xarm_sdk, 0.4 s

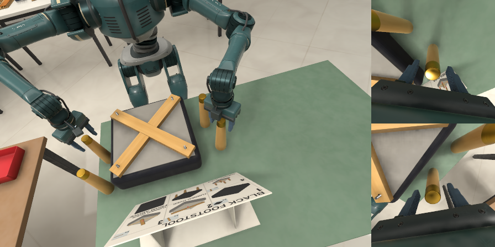R 478 -273 179, 0 1 -100, 82 -57 0, 65. L 560 241 180, 0 0 -100, 75 66 0, 65. Base. Camera 927 110 752, -58 1 -81, 21 97 -14
right.set_servo_cartesian([478.2, -272.9, 178.7, -179.9, -0.6, 55.0])
right.set_gripper_position(503)
left.set_servo_cartesian([560.1, 241.1, 180.2, -180.0, 0.1, 131.7])
left.set_gripper_position(499)
base.move(0.0, 0.0, 0.0)

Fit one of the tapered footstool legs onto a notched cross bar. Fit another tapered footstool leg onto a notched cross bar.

right.set_servo_cartesian([477.6, -273.1, 160.7, -180.0, -0.7, 54.9])
left.set_servo_cartesian([560.6, 241.8, 162.1, -179.9, 0.6, 131.7])
